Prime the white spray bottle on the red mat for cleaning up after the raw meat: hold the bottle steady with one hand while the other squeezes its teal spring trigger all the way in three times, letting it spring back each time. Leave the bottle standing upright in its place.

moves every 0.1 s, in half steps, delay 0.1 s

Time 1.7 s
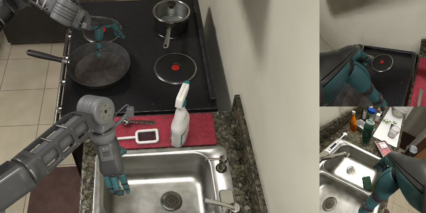C551 R474743385519596521507520402096t515488623i521606624m504606625r487607622e404685332 L454734508522597488438504421096t515512623i521394624m504394625r487393622e366715557

hold
Lm500502500
Li498500500m500519499r500511501
Li496500500m500544485r500542494
Li495500500m502555462r502563467
Lm502541456r503551448
Li498500500m502518469r503523456
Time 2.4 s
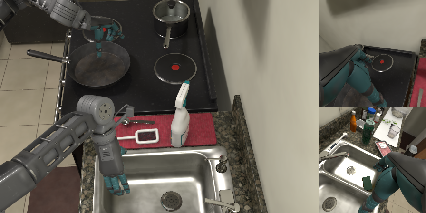C551 R474743385519596521507520402096t515488623i521606624m504606625r487607622e404685332 L454734508522597488438504421076t515512623i517395624m505447599r488450603e366715557

Lr501504478
Lm500501494r500500492
Lm500500495r500500496
R506506510500498498500 L505502495499500498500
R514516524503492495500 L516506487499500496500
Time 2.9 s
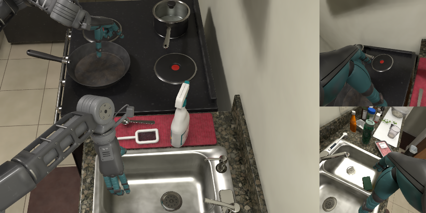C551 R474743385520596521507520402096t515488623i521606624m504606625r487607622e404685332 L454734508523597488438504421072t515512623i515394624m506457575r490460567e366715556

R526528542504488491500 L529512476498500493500
R537538557506482485500 L541516469495498488500
R542546569509478482500 L549518463493498486500
R545550575509474480500 L552520459494498484500
R548552578510472478500 L555522456494498482500
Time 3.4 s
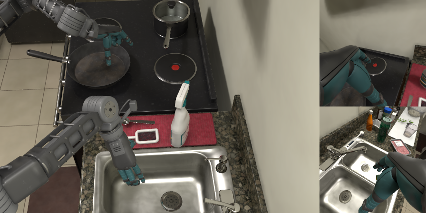C551 R483752399526592530524523406096t515488623i521606624m504606625r487607622e408689337 L464738501531594484439507421072t515512623i515394624m506457574r490460566e372716553

R548552578510472476500 L555524456494498482500
R545552573512472476500 L555522456492498482500e535508476
R542548569512470476500 L554524458491498479500e533510475
R539546564511470474500 L554524458491498477500e531514477
R539542559511472474500 L554526458491498477500
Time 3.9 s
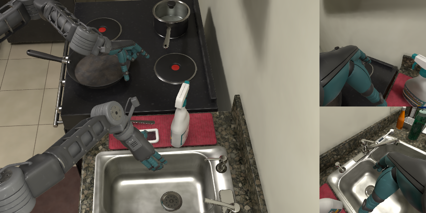C551 R495765419534582546553523418096t515488623i521606624m504606625r487607622e414698346 L480744489547586479443512419072t515512623i515394624m506457574r490460566e382718547

R533540556512472476500 L554524460491498477500
R532536552512470476500e511530513 L553524464489498477500
R530534545510470476500 L548524465490498475500
R527530540510470476500 L543524470490498475500
R522526535512472476500 L538522473490498475500
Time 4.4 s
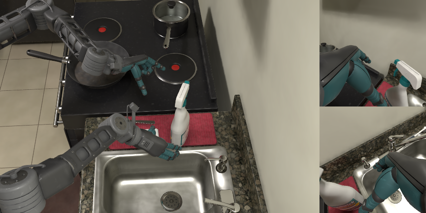C551 R504775434536570562576516437096t515488623i521606624m504606625r487607622e418707350 L494749479564572474447517417072t515512623i515394624m506457574r490460566e390724540

R519524530512472476500 L535520478490498475500
R516522525510472476500 L530518481492498475500
R513518520510474478500 L522516487491498477500e509516488
R509512515508480484500 L517512490492498482500e506512491
R506508510507486487500 L512508495495498486500
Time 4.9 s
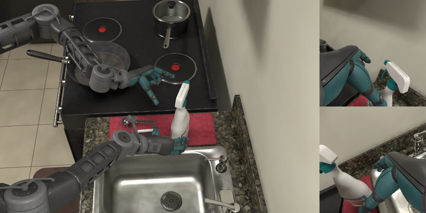C551 R508780441532557576591503459096t515488623i521606624m504606625r487607622e420719349 L502754474578554470453520414072t515512623i515394624m506457574r490460566e394731535

R505504503504490491500 L505506497496498493500
hold
hold
R501502502t500501500i500499500m500499500r500499500 L504500499t500499500i500501500
R513518516t500512501i500488501m500488500r500488500 L517508496t500492502i500508502
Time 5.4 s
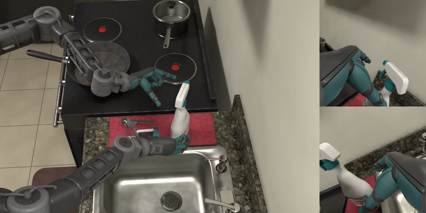C551 R509781442530553579594500465096t515488623i521606624m504606625r487607622e420724347 L504754473581550469455520413072t515512623i515395624m506457574r490460566e394733534

R525536533502500500500t500511501i500492501 L532516489502500500500t500485504i500515504m500500499r500499499
R530546551i500494501m500495500r500495500 L542524488t500493501i500507501m500500501
R528546559i500499500m500500499r500497500e501558579 L546526483t500486502i500514502m500500499r500500499
R526544560t500507501i500494500m500498500e495554585 L543526484t501472500i501528500m500500497r500500497
R523542555t500501500i500498500r500498500 L539524485t502458497i503540495
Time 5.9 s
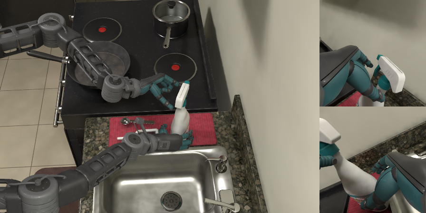C551 R515791453529553580594500465082t515499624i521595626m504597625r488596622e420734360 L513759470581551470454521414046t515496626i516414628m506457574r490460565e399735528

R516530543t500499500 L530520487500500498500i503532493m500500497r500500497
R509518529 L519514490t502466488i504537482m500500497r500500497
R502510517 L510508492t498506499i498492500m500500504r500500503
Lt498524502i497473504
Lt499536503i497462505m500501503
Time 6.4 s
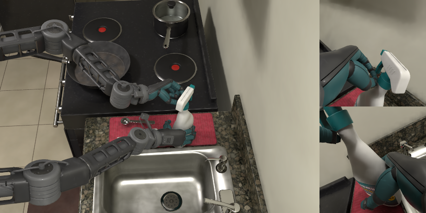C551 R518796462529553580594500465079t515500624i521594626m504594625r488595622e418741376 L519763468581550470455522413000t516462622i518444622m506457572r490460563e402738521

Ri500499500 Lt500544500i498465501m500500501
Lt500541497i499480499
Rt500507500i500501500m500493500r500493500 Lt501536494
Rt500512500m500488500r500489500 L500500502t500507499i500499500
Rt500512500m500488500r500489500 Lt500491502
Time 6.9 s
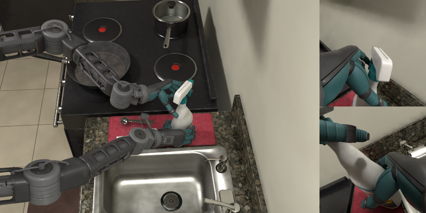C551 R518797462529553580594500465074t515503624i521595626m504590625r488591622e418741376 L519763468581550470455522414071t515516621i515404625m506457574r490459566e402738521

Rt500499500i500499500m500501500r500499500 Lt499487503
Rt500508500i500491501m500498500r500501500 Lt500491502
Rt501523497i500483501m500495499
Rt503540491i500474499m500487498r500498500
Rt503534490i500479498
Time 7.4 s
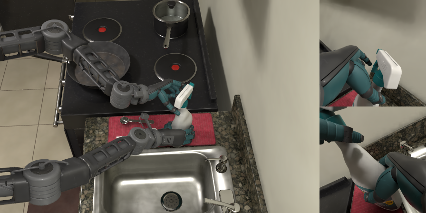C551 R518796462530553580594500465053t515518624i521586626m504586625r488586622e418741376 L519763468581550470455522413057t515503624i515404625m506457574r490459566e402738521

Rt503537488i499475496m501482497r500494500
Rt503537487i499474495m501481496r500493500
Rt503536488i499475496r500494499
Rt503532490i500479497m500484497
Rt502526493i500484498m500487498r500497499
Rt501519496i500488499m500489499r500498500
Rt500513498i500492499m500491499r500499500 Lt500494500i500507500
Rt500510499i500494500m500492499 Lt500489500i500511500
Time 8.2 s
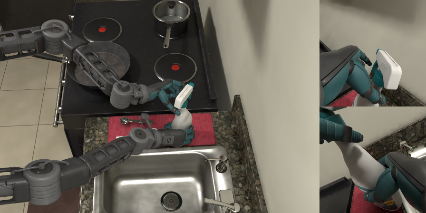C551 R519797462530553580594500465052t515517624i521584626m504584625r487582621e418741376 L519763468581550470455522413057t515503625i515404625m506457574r490459566e402738521

Rt500508499i500495500m501493499r501500500 Lt500489500i500511500
Rt500511499 Lt500489500i500511500
Rt501518497i499491500m501491499r500499500 Lt500502500i500511500
Rt501525494i499486498m500489498r500498500 Li500512500
Rt501528493i499485498m500488498r500497500 Lt500490499i501507499
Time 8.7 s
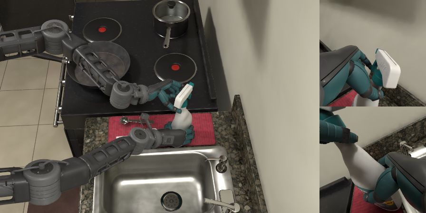C551 R519796462530553580594500465053t515516624i521585626m504584626r488583622e418741376 L519763468581550470455522414040t515493625i515419626m506457574r490459566e402738521

Ri500485498m500487498 Lt501469496i502519496m500500497r500500498
Rt502525494i500486499m500488498 Lt503454490i505533490r500500497
Rt501522495i500487499 Lt503455489i505536488m500500497
Rt500519496i500489499m500489498r500498500 Lt502456485i505535485m500500497r500500497
Rt499517497i500490500m500490499 Lt501456485i504535485m500500497r500500497
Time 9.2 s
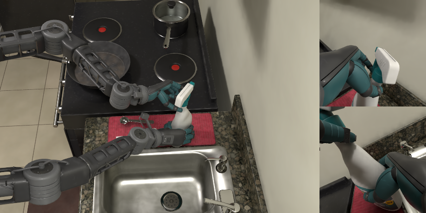C551 R518796462530553580594500465052t516517624i521585626m504584626r488582622e418741376 L519764467581550469454521414026t518485624i517430624m506457571r490459563e402738521

Rt499515497i500491499r500499500 Lm500500497
Rm501491499 Lm500500497r500500497
Lm500500497
Rt500517497i499491500 Lt500469492i504525492
Rm500490498 Lt500491499i501508499m500500501r500500501
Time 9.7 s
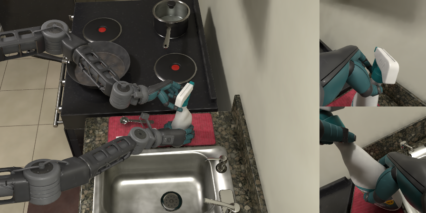C551 R518796462530553580594500465052t516517624i521585625m504584626r488582622e418741376 L519764467581550469454521414025t517484624i515431624m506457566r490459559e402738521

Rt500518497i499490500 Lt500501500i500499500m500500502r500500502
Rt500520496i500489499r500498500 Lt500503500i500497500
Rt500522496i500488499m500489498 Lt500501499i500497499m500500501
Lt500506499i501488500m500500504r500500503
Rt501522496 Lt499504500i502487500m500500505r500500504
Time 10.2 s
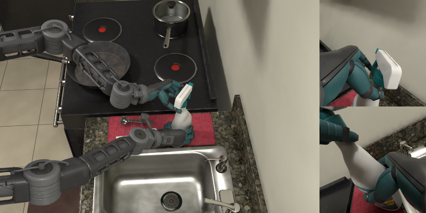C551 R518796462530553580594500465052t515517624i521584626m504583626r488582622e418741376 L519763468581550470455521414039t516494624i514422625m506457568r490459560e402738521

Rt501521496i499489499m500490498 Li502487500m500500505r500500504
Lt499499500i501497500r500500503
Lt499498500
Rt501520496i500490499 Lm500500501
Li499501500r500500501
Lt500499500
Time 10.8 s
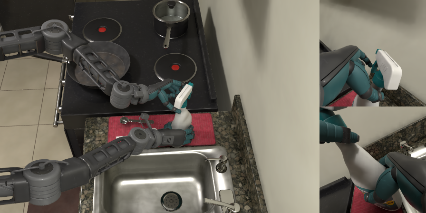C551 R518796462529553580594500465052t515516624i521584625m504583626r488582622e418741376 L519763468581550470455522413047t515496624i515411625m506457574r490460566e402738521

Rt501519496i500491499
Ri500491500
Rt501518497 Lt500492500i500509500
Rm501491498 Lt500487500i500514500
Lt500499500i501513500
Rt501520496i499490499m500490498 Lt500499500i500505500
R500500500 Lt501482499i502515498m500500499r500500498
Rt501522496i499489499 Lt502463494i503528493m500500497r500500497
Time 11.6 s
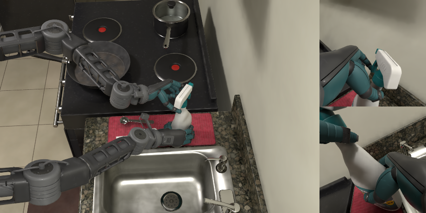C551 R518796462530553580594500465052t515516624i521584626m504583625r488582622e418741376 L519763468581550470455522413041t515495624i515421625m506457574r490460566e402738521

Lt503452488i505538487
Li504533489m500500497r500500497
Rt501520496i500490499 Lt503456485i506534486m500500497r500500497
Rt501519496 Lt502457485m500500497
Lm500500497r500500497
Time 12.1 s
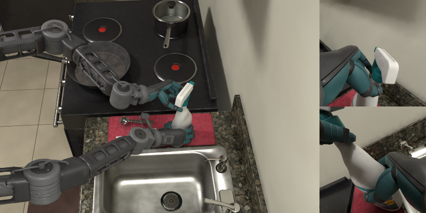C551 R519796462530553580594500465052t515517624i521584626m504583625r488582622e418741376 L519764467581550469454521414025t517484624i514430624m506457570r490459562e402738521

Lt501469492i505525492r500500498
Lt500491499i501508499m500500501r500500501
Lt500501500i500499500m500500502
Rt500518497i499491500 Lt500503500i499497500
Lt500501500i500497500m500500501
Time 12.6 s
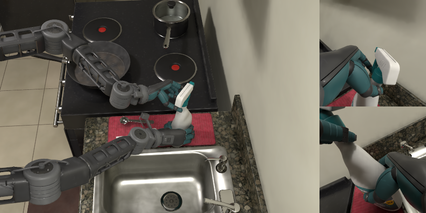C551 R519796462530553580594500465052t516516624i521584625m504583625r488582622e418741376 L519764467581550469454521414031t517489625i515427625m506457568r490460561e402738521

Lt499505499i500489500m500500503r500500502
Lt499504500i501487500m500500504r500500504
Rt501521496i500490499 Lt498503500i501487500
Lt499500500i501496500m500499502
Rt501522496 Lt499498500i500501500r500500501
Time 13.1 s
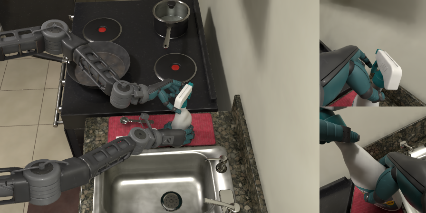C551 R518796462530553580594500465052t515516624i521584626m504583625r488582622e418741376 L519763468581550470455522413049t516497624i515410625m506457573r490460565e402738521

Lt500498500i500503500m500500501r500500501
Rt501521496
Rt501519496
hold
Rt501519497i500491500
Lt500492500i500508500
Lt500487500i500513500
Lt500499500i500513500
Rt501521496i499490499 Lt500499500i500505500
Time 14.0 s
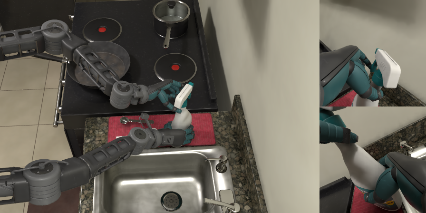C551 R518796462530553580594500465052t515516624i521584626m504583625r488582622e418741376 L519763468581550470455522414039t515492624i515419625m506457574r490460566e402738521

Rt501522495i499489499 Lt501482499i502515498m500500499r500500499
Lt502463494i503528493m500500497r500500497
Lt504452488i505538487
Rt501521496i500489499 Li504533489m500500497r500500497
Lt502456485i504534486m500500497r500500497
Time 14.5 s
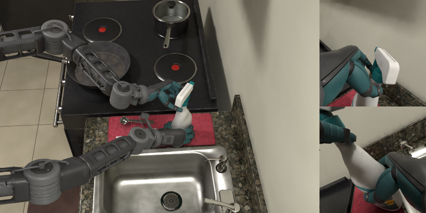C551 R519796462530553580594500465052t516517624i521584626m504583625r488582622e418741376 L519764467581550469454521414026t518485624i518430624m506457571r490459563e402738521

Rt500519496i500490499 Lm500500497
Rt500518497 Lm500500497r500500497
Rt500516497i500491499m501491498 Lt500469492i503525492
Lt499491499i500508499m500500501r500500501
Rt500517497i499492500 Lt500501500i500499500m500500502
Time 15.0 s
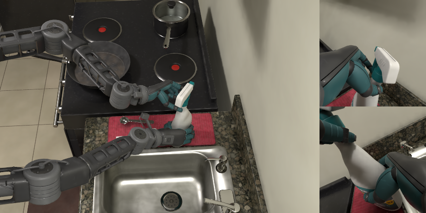C551 R519796462530553580594500465052t516516624i521584625m504583625r488582622e418741376 L519764467581550469454520414025t517484624i515430624m506457567r490459559e402738521

Lt500503500i500497500
Rt500519497i499491500 Lt500501499i500496499m500500501
Rt501521496i500489499m500490498 Lt499509499i500485500m500500503r500500503
Rt501523495m500489498 Lt499509500i501483500m500500504r500500504
Ri500488499r500498499 Lt498508500i501485500
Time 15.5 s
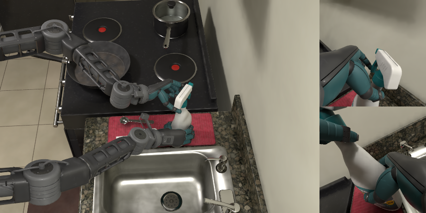C551 R518797462529553580594500465052t515516624i521584626m504583625r488582622e418741376 L519763468581550470455522414046t516497624i514415625m506457571r490460563e402738521

Ri499489499 Lt499501500i501496500m500500502r500500502
Rt501521496i499490499m500490498 Lt499497500i500502500
Rt501520496 Lt500497500m500500501
Rt501518497i500491500 Lr500500501
Rt501517497m500491498
Ri500492500r500499500
Rt501518497
Rt501513498i500494500m500493499 L498498501t500505500i500494500
Rt500504500i500498500m500498500 L491494504t500509500i500491500
Rt500499500i500501500m500501500r500501500 L479486509e491488520
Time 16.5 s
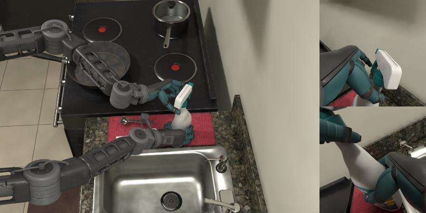C551 R518796462530553580594500465052t515516624i521584626m504583625r488582621e418741376 L519763468581550470455522414052t515499624i515408625m506457574r490460566e402738521

Rt500497500i500504500m500504500r500504500 L464476513t500504500e483484533
R499500498t500494500i500506500m500506500r500506500 L449468520e474480547
R496494491t500478500i500517500m500517500r500515500 L436462523
R493488480t500479500i500513500r500516500 L430458525
R488476466t500486499r500512500 L436460523
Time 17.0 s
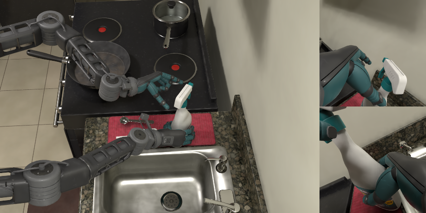C551 R518796461530553580594500465071t515506625i521593626m504591626r488590621e418741374 L508756472581550470455522413065t515508624i515399625m506457574r490460566e397734531

R485468455 L452470519
R480460441 L475484508
R476456432
R475454430
R474456431
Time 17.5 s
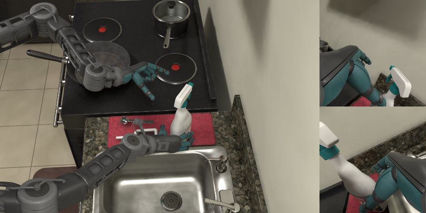C551 R513787448530553579594500465093t515492624i521600626m504602625r488601621e420733355 L498750476581550470455522413065t515508624i515399625m506457574r490460566e391732539

R477462443
R484472457
R493486478
R498496493
hold
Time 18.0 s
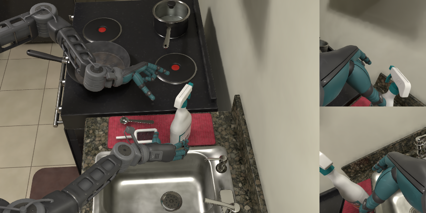C551 R509779435530553580594500465093t515492624i521600626m504602625r488601621e418726339 L498750476581550470455522413065t515508624i515399625m506457574r490460566e391732539

hold
L500500500
hold
hold
hold
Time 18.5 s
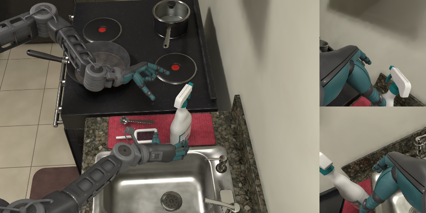C551 R508779435530553580594500465093t515492624i521600626m504602625r488601621e418726339 L498750476581550470455522413065t515508624i515399625m506457574r490460566e391732539

hold
hold
hold
hold
hold
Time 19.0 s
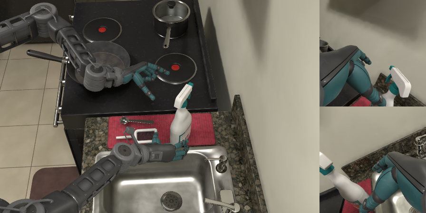C551 R508779435530553580594500465093t515492624i521600626m504602625r488601621e418726339 L498750476581550470455522413065t515508624i515399625m506457574r490460566e391732539

done
